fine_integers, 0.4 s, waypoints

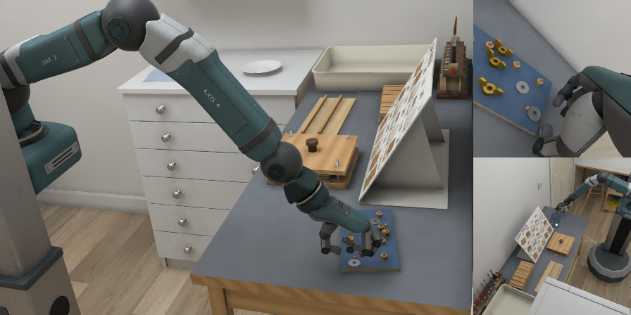R 107 -672 33, 0 1 -100, 4 -100 -1, 19, tips 16 23 106, 17 71 108, 6 44 74. Base. Camera -787 -853 711, 82 36 -44, 34 -93 -12
10681,-67195,3300,-31353,-689,-30,1873,1641,2336,10633,1687,7052,10788,594,4367,7419,0,0,0

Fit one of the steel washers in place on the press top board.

11838,-67583,1500,-31373,-881,-151,1825,1631,2359,10663,1634,7088,10819,593,4377,7472,-23,0,0
